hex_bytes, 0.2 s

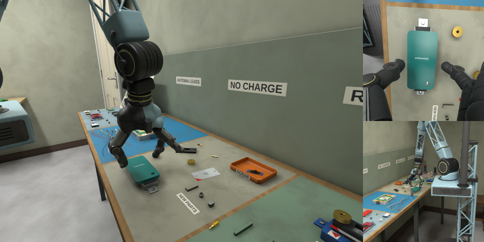R -131 255 517, -13 97 22, 86 0 51, 76, tips 0 -51 176, 30 122 159, 0 48 178, -30 121 160. Camera 316, -1 28 96, 100 4 0

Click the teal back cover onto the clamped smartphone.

84F7E37027477237ED811800800800800800800800800800800800800
